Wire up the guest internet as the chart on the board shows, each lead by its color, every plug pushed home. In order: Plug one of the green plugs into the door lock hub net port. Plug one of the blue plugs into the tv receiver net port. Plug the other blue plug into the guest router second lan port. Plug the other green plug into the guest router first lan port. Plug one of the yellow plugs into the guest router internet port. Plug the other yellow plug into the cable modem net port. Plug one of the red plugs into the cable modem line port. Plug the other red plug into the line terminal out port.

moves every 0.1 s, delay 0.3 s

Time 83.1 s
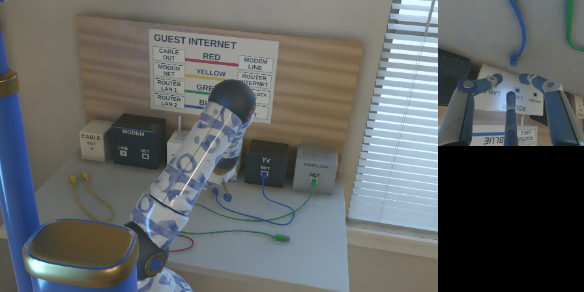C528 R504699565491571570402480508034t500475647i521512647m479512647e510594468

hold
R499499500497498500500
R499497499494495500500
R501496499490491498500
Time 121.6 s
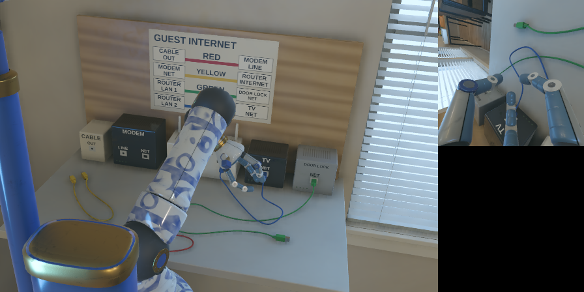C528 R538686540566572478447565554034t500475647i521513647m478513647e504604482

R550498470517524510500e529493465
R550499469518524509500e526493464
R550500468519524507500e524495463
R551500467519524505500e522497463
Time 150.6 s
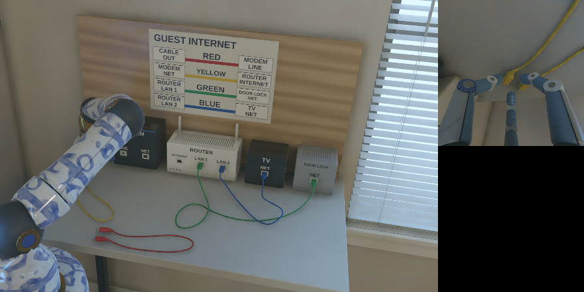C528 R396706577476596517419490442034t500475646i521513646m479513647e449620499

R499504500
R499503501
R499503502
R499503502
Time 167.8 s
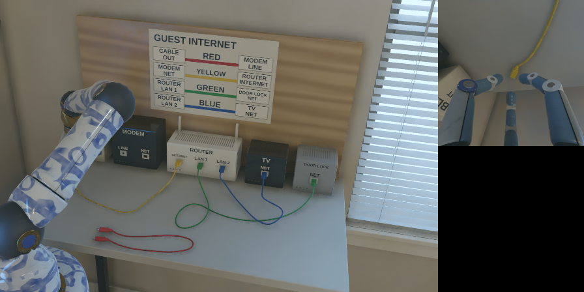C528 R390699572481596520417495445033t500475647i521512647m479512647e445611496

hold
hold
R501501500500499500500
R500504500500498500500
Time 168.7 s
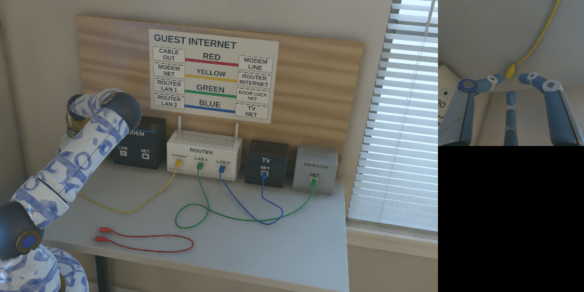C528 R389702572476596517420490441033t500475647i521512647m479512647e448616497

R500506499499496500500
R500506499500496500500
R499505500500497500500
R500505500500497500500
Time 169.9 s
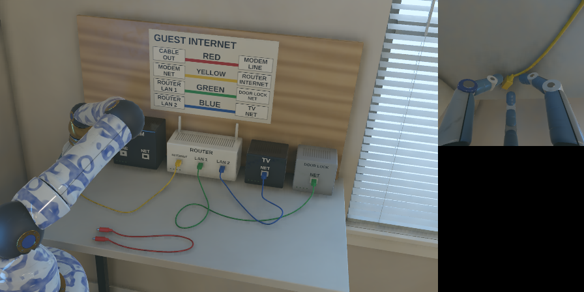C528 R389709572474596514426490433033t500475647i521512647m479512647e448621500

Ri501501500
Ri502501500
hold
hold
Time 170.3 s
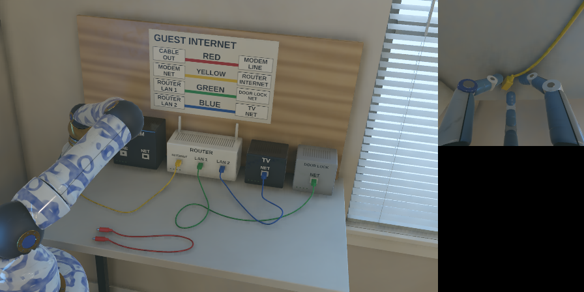C528 R388709572474596514426490433033t500475647i521512647m479512647e448621500

hold
R500501499
R500502499t500503500i499499501m503499500
R500502500t500505500i497498501m505498500
Rt500505500m505497500
R500502501t500505500i497498501m505497500
Rt500505500i497497501m505497500
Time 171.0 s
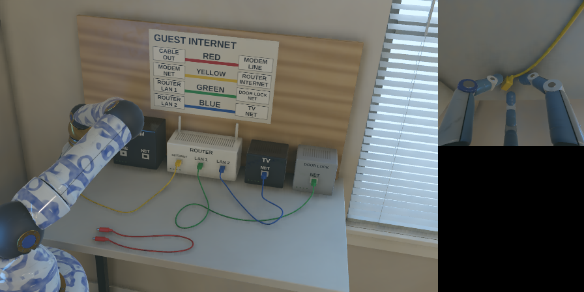C528 R388709572474596514426490433031t500477647i520512646m480512647e448621500

Rt500505500i497497501m505497500
Rt500500499i496497500m500499499
Rt500499499i496497500
Ri496497500
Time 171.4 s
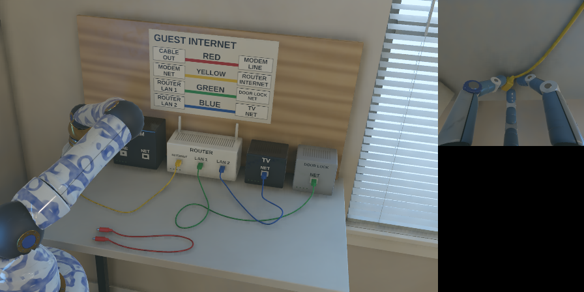C528 R389709572474596514426490433019t500483647i515510647m485509647e448621500

R500499500i496497500
R500496500t500510496i489493493m512493494
R500490500t500519490i479487483m523487485
R500484500t500520490i479487483m523487485
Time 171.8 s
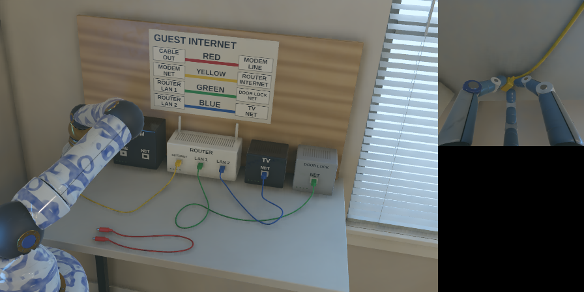C528 R389710572474596514426490433017t500482646i511507647m485509646e448621500

R500479500i483487486m517489488
R500478500i484488487
R500481500
R500486500
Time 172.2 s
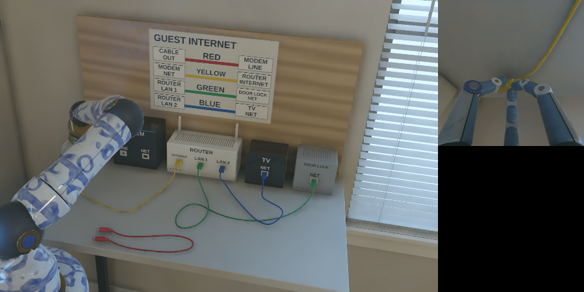C528 R388705572474596514426490433006t500484646i505506643m493506643e448618498

R500493500
R500497500
hold
hold
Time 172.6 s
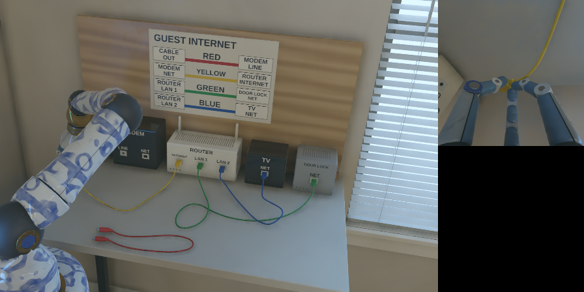C528 R388697572474596514426490433006t500484646i505506643m493507643e448615497

R502497500501501497500
R505493499503501493500
R509490498506502488500
R514488499509503483500
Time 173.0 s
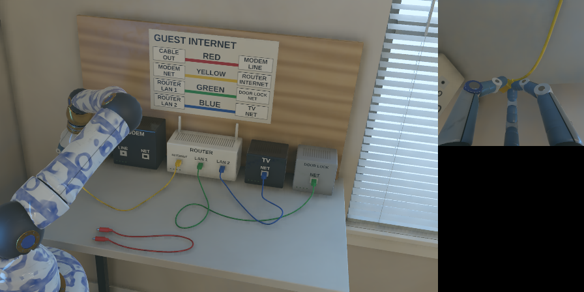C528 R389697572475596514426490433006t500484646i505506643m493507643e447614497

R520487498510503477500t500521488i481486484m518487486e474466489
R525487498510504473500t500523486i478484481m521485483e469468490
R529490499509504471500t500525485i476483478m523484480e465474494
R532492499508505469500e465483500
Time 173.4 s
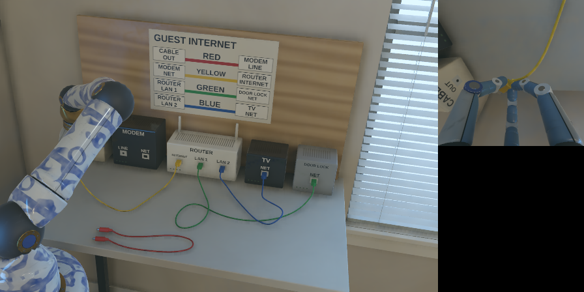C528 R394693572495597525424512436006t500484646i505506643m493507643e440602493

R533495500507505469500
R534497502505504468500
R535499503503504468500
R535501505501505467500
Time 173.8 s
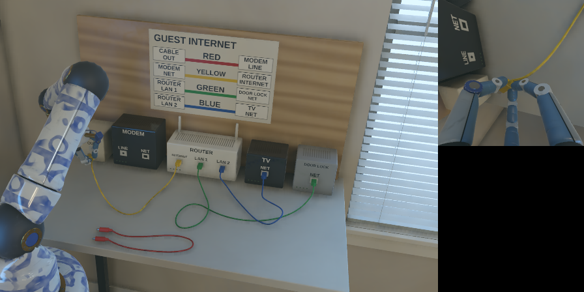C528 R408689571536586535434550444006t500484645i504506643m494507643e426595492

R535503507499505467500e478528527
R535505508497504468500e481535529
R534507511496504469500e481540529
R531509514495504470500e481545528
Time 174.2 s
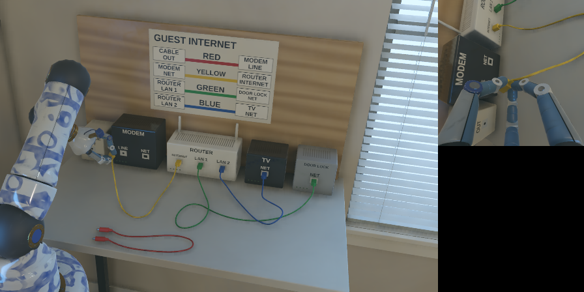C528 R424687573572560535460577449005t500485645i504506643m494507643e416601501

R525511516494504474500
R519510515495503479500
R512507511496501486500
R506505507497500492500
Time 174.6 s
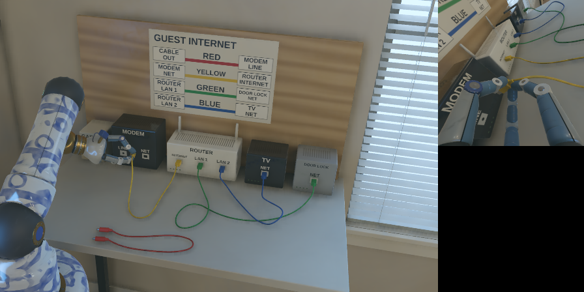C528 R439689578593527527492583445005t500485645i504506643m494507643e409619512

R503503503499500496500t500523487i479484482m521485483
R501502501t500518491i485488488m515488489
hold
hold
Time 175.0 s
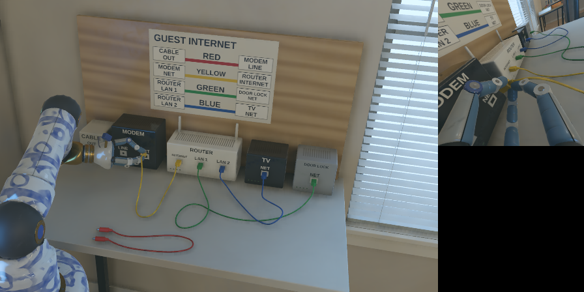C528 R443692583597512523505580441005t500485645i504506643m494507643e406627515

Ri484487487
R500501501501500500500
R500503502502499500500
R499504503503499500500
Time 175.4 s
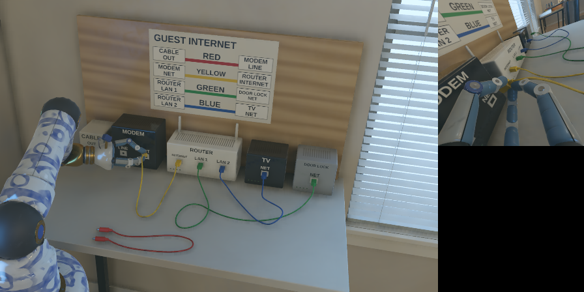C528 R443692583597511524505580441006t500484646i504506643m493507643e406628515

R499504503503499501500
R499504503503499501500
R499504503503499501500
R498504503503499501500
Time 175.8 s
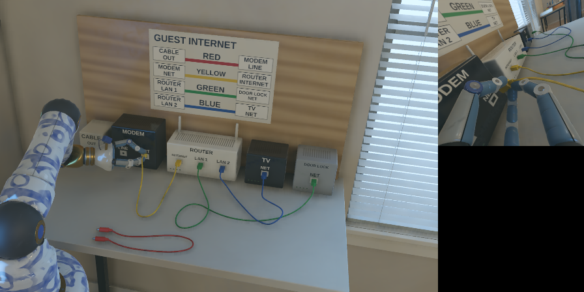C528 R443693584596510525506583444006t500484646i504506643m493507643e406629516

R498504503503499500500
R499504504503499500500
R499504504504499501500
R499504503504499501500
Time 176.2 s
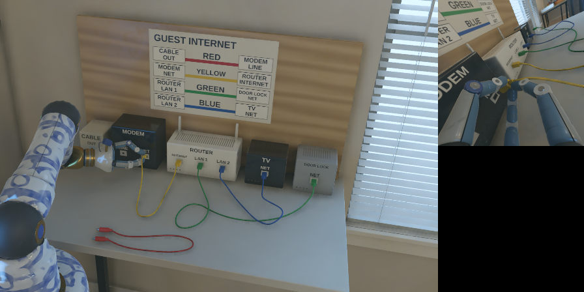C528 R442695585596510527506585448006t500484646i504506643m493507643e405631516

R499504503503499501500
R498505503503499501500
R498504503503499501500
R499504503503499500500
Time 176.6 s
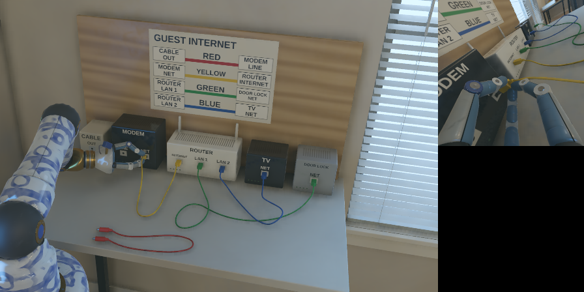C528 R442697587595510528505588452006t500484646i504506643m493507643e405633517

R499504503503499500500
R499504503503499501500
R501502503
R502501502
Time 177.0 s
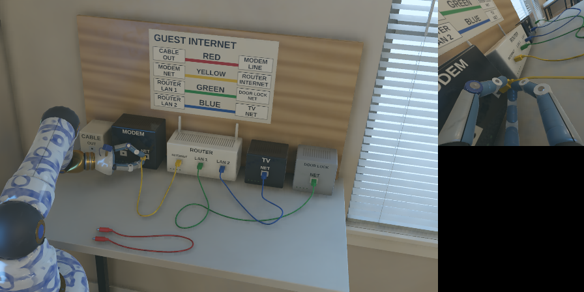C528 R441699588595509530505590456006t500484646i504506643m493507643e404635517

R502501502
R501501502
R500500500
Rt500521488i481486484m518486486
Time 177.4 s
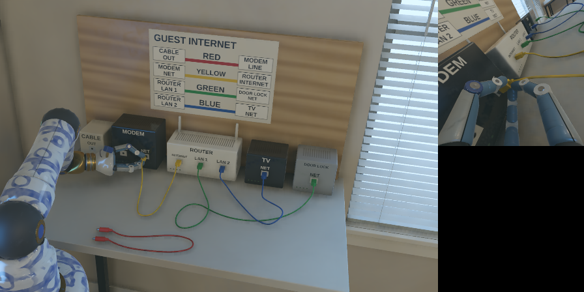C528 R442700589595509531505591458006t500484646i504506643m493507643e404636518

hold
hold
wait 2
Ri482486485m518487486
R502498500t500519490i484487487m516488488
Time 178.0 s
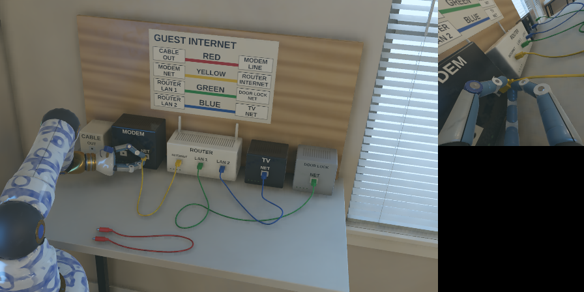C528 R442700589595509531505591458006t500484646i504506643m494507643e404636518

R503496500
R504496500
R504496500
hold
R501498501t500520489i482487485m517487487
